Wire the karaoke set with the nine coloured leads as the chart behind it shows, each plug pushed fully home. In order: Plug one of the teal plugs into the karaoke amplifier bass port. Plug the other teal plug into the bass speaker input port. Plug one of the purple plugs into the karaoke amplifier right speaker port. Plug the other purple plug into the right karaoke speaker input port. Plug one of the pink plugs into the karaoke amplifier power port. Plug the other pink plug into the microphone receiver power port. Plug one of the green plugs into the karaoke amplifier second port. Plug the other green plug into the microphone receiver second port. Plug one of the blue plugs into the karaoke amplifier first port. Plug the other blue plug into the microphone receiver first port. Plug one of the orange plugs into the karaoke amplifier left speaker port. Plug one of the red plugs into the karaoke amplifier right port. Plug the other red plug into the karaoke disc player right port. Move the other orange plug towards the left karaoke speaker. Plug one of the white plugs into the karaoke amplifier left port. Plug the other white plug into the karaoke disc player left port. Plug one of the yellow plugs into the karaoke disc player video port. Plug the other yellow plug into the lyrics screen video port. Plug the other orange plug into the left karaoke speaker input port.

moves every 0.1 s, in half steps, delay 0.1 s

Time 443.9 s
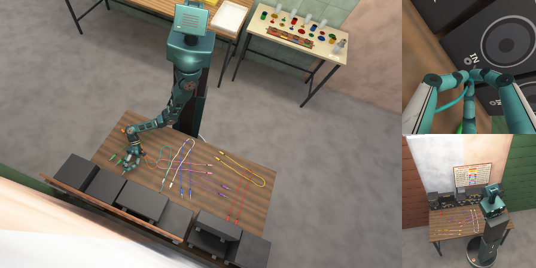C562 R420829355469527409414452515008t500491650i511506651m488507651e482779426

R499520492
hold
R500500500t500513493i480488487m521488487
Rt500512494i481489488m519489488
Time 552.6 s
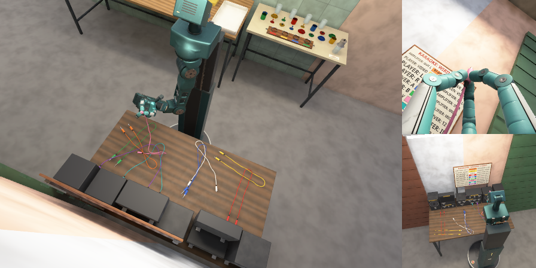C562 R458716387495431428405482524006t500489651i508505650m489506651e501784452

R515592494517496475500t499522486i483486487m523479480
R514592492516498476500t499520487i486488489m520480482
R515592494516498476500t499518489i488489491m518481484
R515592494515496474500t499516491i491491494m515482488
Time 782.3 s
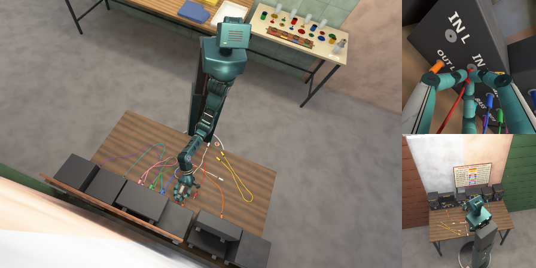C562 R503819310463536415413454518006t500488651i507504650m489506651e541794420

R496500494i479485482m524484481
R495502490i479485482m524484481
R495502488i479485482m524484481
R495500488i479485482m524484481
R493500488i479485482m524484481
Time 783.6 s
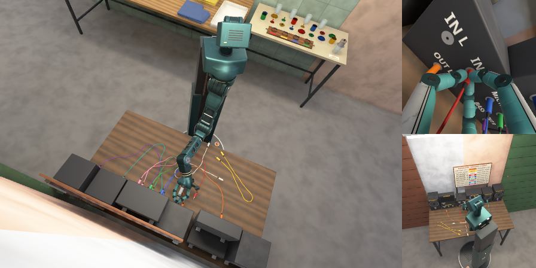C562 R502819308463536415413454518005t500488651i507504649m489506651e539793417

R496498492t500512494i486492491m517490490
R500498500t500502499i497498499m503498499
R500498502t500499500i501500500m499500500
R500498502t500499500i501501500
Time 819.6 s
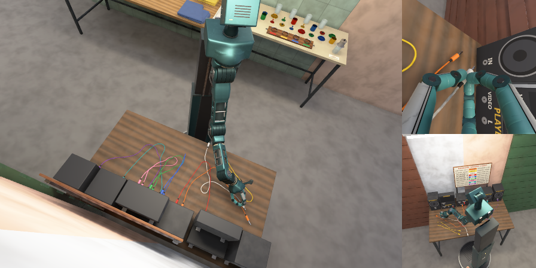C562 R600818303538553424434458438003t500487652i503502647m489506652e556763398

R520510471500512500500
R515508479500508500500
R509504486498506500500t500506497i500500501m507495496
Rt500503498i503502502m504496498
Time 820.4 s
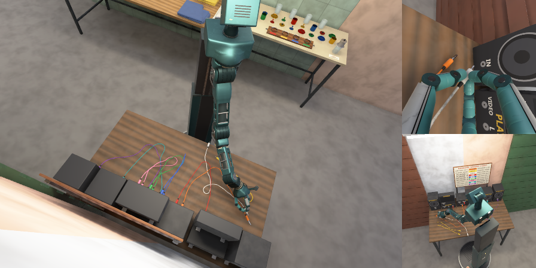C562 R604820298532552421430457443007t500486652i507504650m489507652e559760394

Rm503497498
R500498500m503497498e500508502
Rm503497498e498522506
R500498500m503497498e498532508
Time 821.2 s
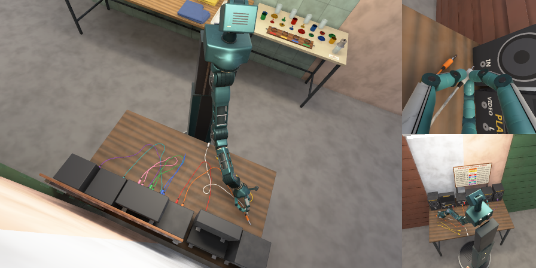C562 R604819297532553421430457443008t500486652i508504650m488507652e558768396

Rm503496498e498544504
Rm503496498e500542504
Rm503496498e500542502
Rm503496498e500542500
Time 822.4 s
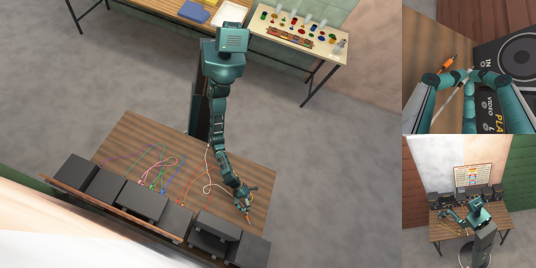C562 R603820297532553421430457443007t500487652i508504650m488507652e558791397

Rm503496499
Rt500503499m503496498
Rm503496498
Rm503496498
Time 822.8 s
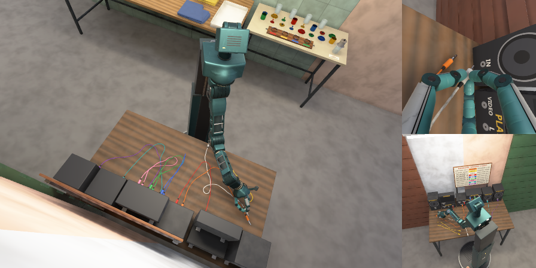C562 R603820297532553421430457443007t500487652i508504650m488507652e558792397

Rm503496498
R500504500502500500500m503496498
R500512500m503496498
R502522500504500500500m503496498
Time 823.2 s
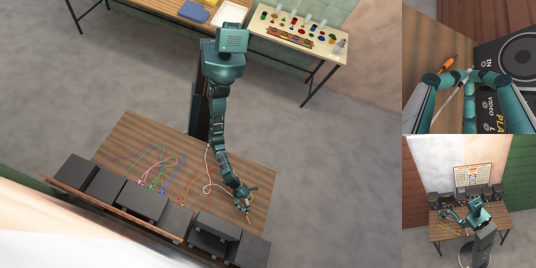C562 R604820297532553422430458443007t500487652i508504650m488507652e558792396

R502532500504500502500m503496498
R502536500504500502500m503496498
R500534500m503496498
R500526500502500500500m503496498
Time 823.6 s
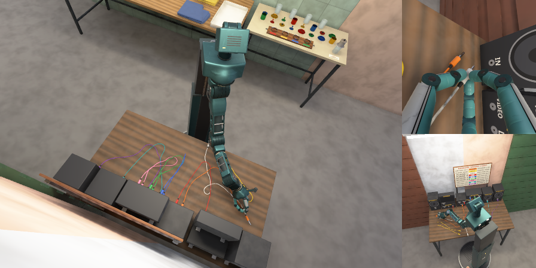C562 R604827297531556423430458442007t500487652i508504650m488507652e559791396

R500520502m503496498
R500514500m503496498
Rm503496498
Rm503496498
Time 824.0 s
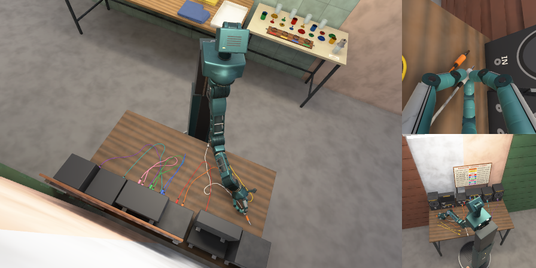C562 R604831298531556423430459441007t500487652i508504650m488507652e559791396

Rm503496498
Rm503496498
R502500496m503496498
R511502487m503496498
R521506475m503496498
R528510467500498500500m503496498
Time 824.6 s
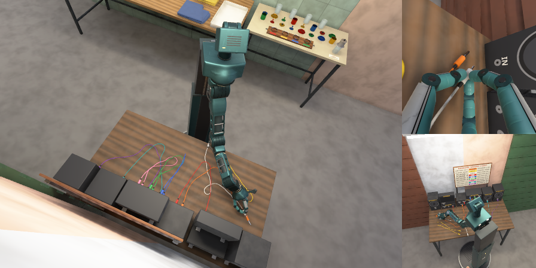C562 R605831296531556423430459442007t500487652i508504650m488507652e559790394

R528510465i499500499m504495497
R524510471t500504498i498499499m505495497
R517512481t500505497i497498498m506494496
R509512488t500504498i499499499m504495497
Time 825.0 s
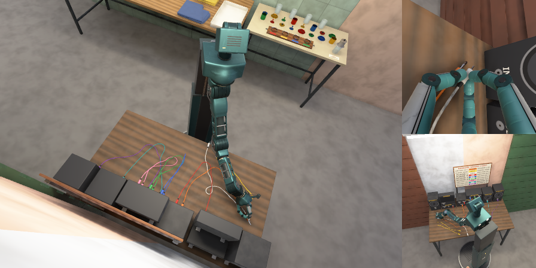C562 R610834289532556423431459441007t500487652i507504650m489507652e563785386

R504512494t500503499i501501501m503496498
R502514498m502496498
R502514500t500502499i501501501m502498499
R500516500t500501500i499499499m500499500
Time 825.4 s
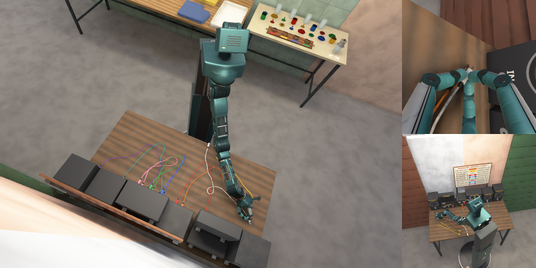C562 R612837288532556423431459441007t500487652i507504650m488507652e564782383

R500518500t500499500i499500499m499500500
Ri500500499
hold
Ri504502503
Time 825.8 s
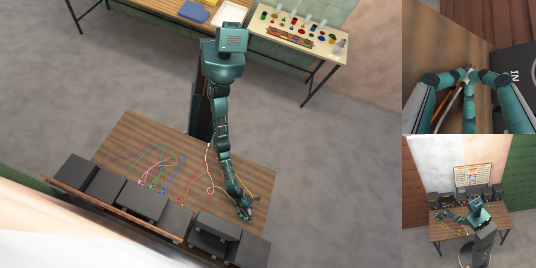C562 R612839287532555423431459441009t500485652i507504649m487508653e564781382

Rt500503499i500500501m506497498
Rt500506498i495497498m509495496
R500500502i492495495m509495495
R500494502t500506497i491495494m509495495
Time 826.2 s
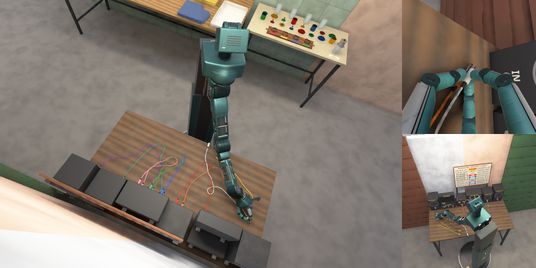C562 R612839287532556423431459441009t500486652i509505651m488507652e564781382

R500484500i493496496m508496496
R500474500t500505498i496497498m507497497
R500468500m507497496
R500470500m507497496
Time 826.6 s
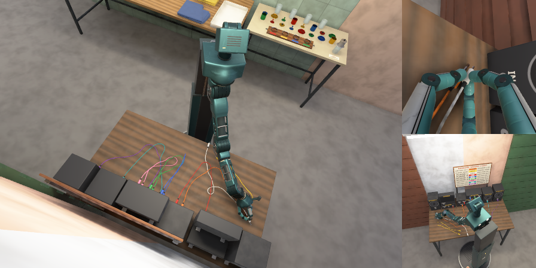C562 R612836288532556424431459441008t500486652i507504650m488507652e564782384

R498480498m507497497
hold
R500498500m507497497
Rm508497496
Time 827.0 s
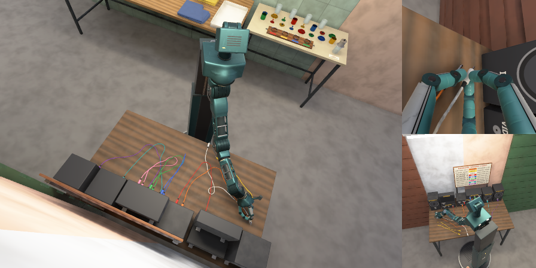C562 R612832287532556424431459441008t500486652i507504650m488507652e564783384

Rm508497496
Ri495497497m509497496
R500480502500498500500t500510495i489493493m514493492
R498456502498498502500t500515492i484490489m520490488
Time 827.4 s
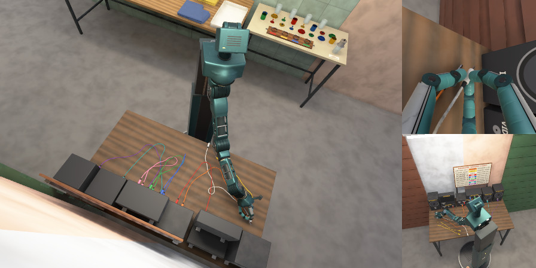C562 R612831288532556424431459441008t500486652i507504650m488507652e564783385

R494428508492498504500i484490488m520490487
R493408514488496503500i485491489m520490488
R491398520486494503500t500515491i484490487m521490486
R487398521484492505500t500518490i481489485m524488484
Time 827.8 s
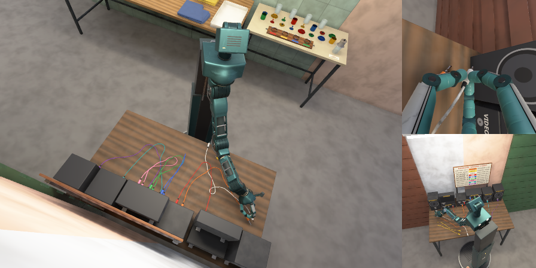C562 R611817289533553422433455441006t500487652i506504649m489507652e563786388

R485400523480492505500t500520488i479488483m526487481
R485400525478492505500i478487482m527486480
R485398527478492505500m527486480
R483400527478492503500m527486481
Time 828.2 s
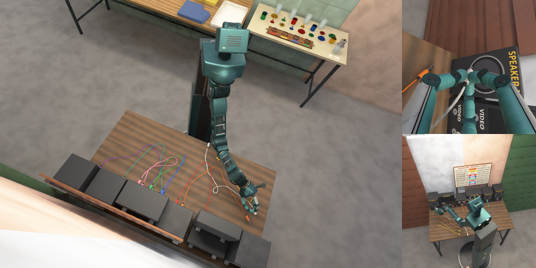C562 R608795294536542417438444445005t500488651i506503649m489507652e561788391

R483402527476490503500m527486481
R483400527476490503500m527486481
R483400527474490501500m527486481
R483400527474490501500m527486481
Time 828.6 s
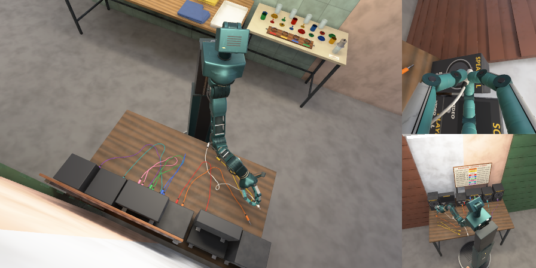C562 R604773301541529413443434451005t500488651i505503649m489507652e560788391

R482402529474490499500m527486481
R482402531474490499500m527486481
R482402529474490497500m527486481
R482402529474490497500m527486481
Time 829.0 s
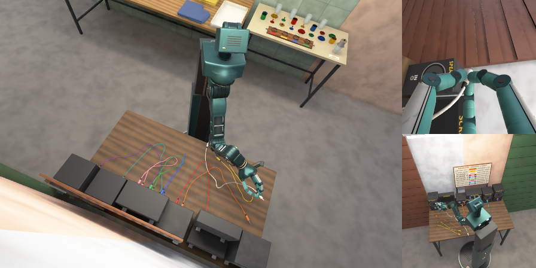C562 R600748308548509413446425462005t500488651i505503649m489507652e557785386

R480402529474490495500i480488484m526487482
R480404529474490495500m526487482
R482404529474490493500m526487482
R482402529474490493500t501514493i486492490m520491488
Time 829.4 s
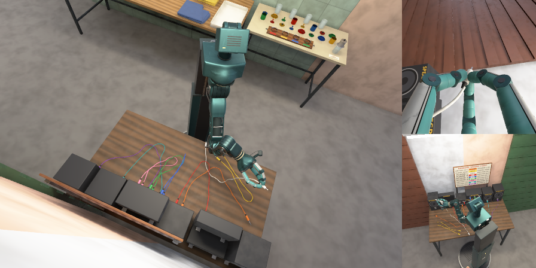C562 R597729314554493416446421471005t500488651i505503649m489507652e554781380

R482402529476490491500m520491488
R482402529476490491500m520491488
R483402527476490491500m520491488
R485402525477490489500t501514492m520491488
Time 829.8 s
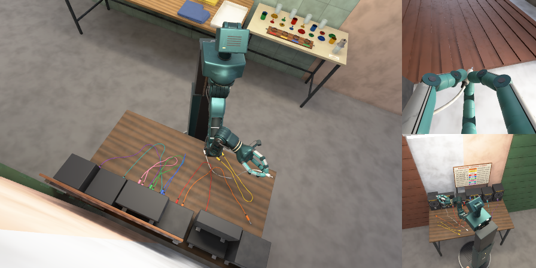C562 R593708321559475423443420482005t500487652i506503649m489507652e549773372

R485400525479492489500m520491488
R485400525481492489500m520491488
R485400525481490489500m520491488
R487400523481490487500m520491488
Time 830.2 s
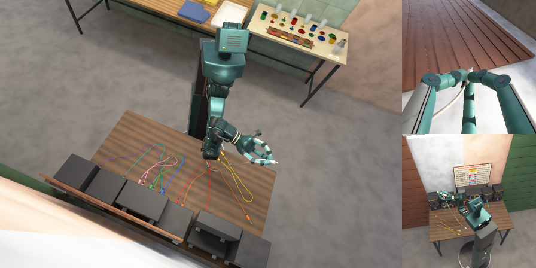C562 R590685326561459432437423490005t500487652i506503649m489507652e543761363

R487398521483492487500m520491488
R487398519485494489500m520491488
R489398519486494491500m520491488
R491398518488494491500m520491488
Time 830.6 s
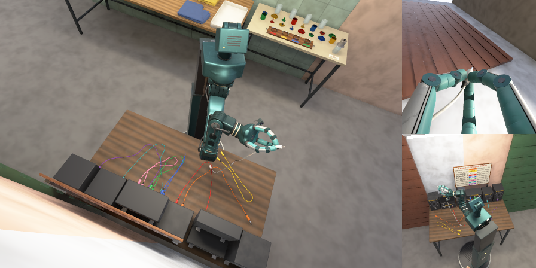C562 R586660332561445443431428496005t500487652i506503649m489507652e537742355

R491396514490496491500m520491488
R493396512492496492500m520491488
R495406510494498494500m520491488
R498420506496498496500m519491488
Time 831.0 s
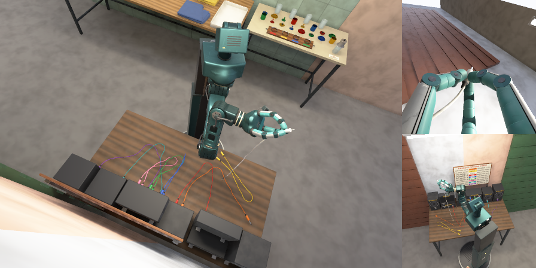C562 R585638335559438449427432498005t500487652i506503649m489507652e535724351

R498438504m519491488
R500456502m519491488
R500476500m519491488
Ri486491489m519491488
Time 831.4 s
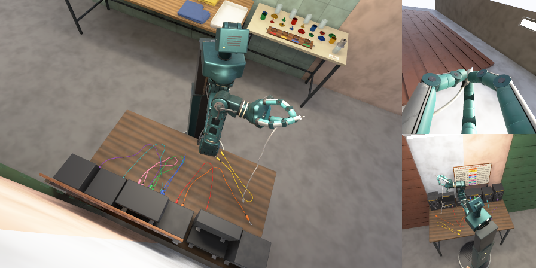C562 R584626336559437450426432498005t500487652i506503649m489507652e535715351

R500498500m519491488
R500500500498500500500m519491488
Rm519491488
Rm519491488
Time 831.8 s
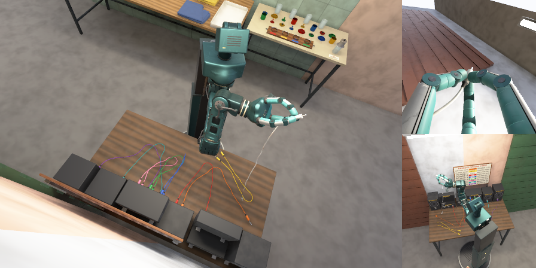C562 R584625336559437450426432499005t500487652i506503649m489507652e535714351

Rm519491488
Rm519491488
Rm519491488
Rm519491488
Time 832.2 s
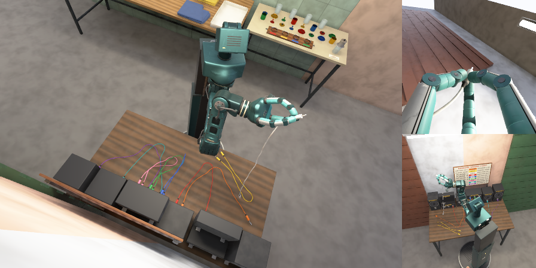C562 R584625336559436450426432499005t500487652i506503649m489507652e535715351

Rm519491488
Rm519491488
Rm519491488
Rm519491488
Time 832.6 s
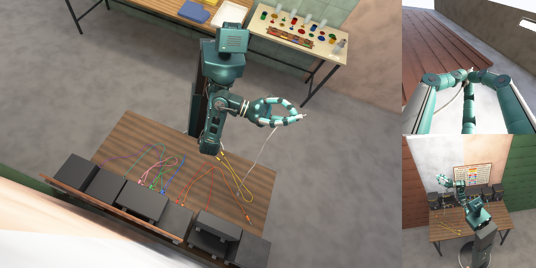C562 R584625336559436450426432499005t500487652i506503649m489507652e535715351

Rm519491489
Rm519491489
Ri486491490m519491489
Ri486491489m519491488
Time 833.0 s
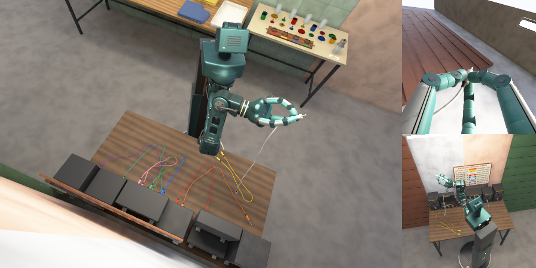C562 R584625336559436450426432499005t500487652i506503649m488507652e535715351

Ri486491489m519491488
Ri486491489m519491488
Ri486491489m519491488
Ri486491489m519491488
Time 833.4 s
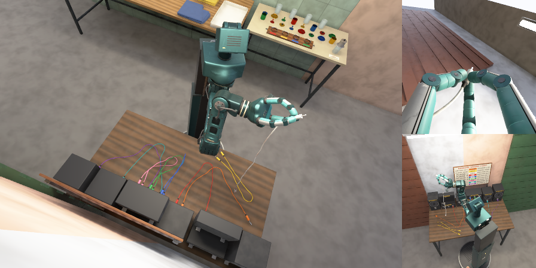C562 R584625336559436450426432499005t500487652i506503649m489507652e535715351

Ri486491489m519491488
Rt501515492i486491489m519491488
Rt501515492i486491489m519491488
Ri486491489m519491488
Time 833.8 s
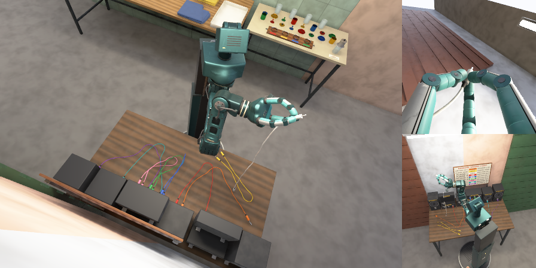C562 R584625336559436450426432499005t500487652i506503649m489507652e535715351

Ri486491489m519491488
Ri486491489m519491488
Ri486491490m519491489
Ri486491490m519491489
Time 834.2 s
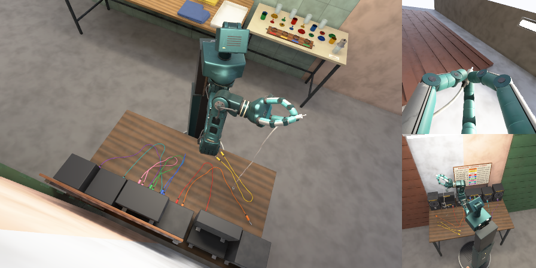C562 R584625336559436450426432499005t500487652i506503649m489507652e535715351

Ri486491489m519491488
Ri486491489m519491488
Ri486491489m519491488
Ri486491489m519491488
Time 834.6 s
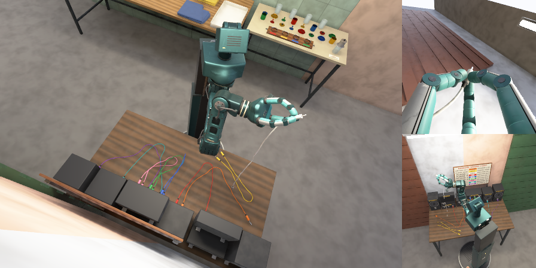C562 R584625336559436450426432499005t500487652i506503649m488507652e535715351

Ri486491489m519491488
Rt501515492i486491489m519491488
Rt501515492i486491490m519491489
Rt501515492i486491490m519491489
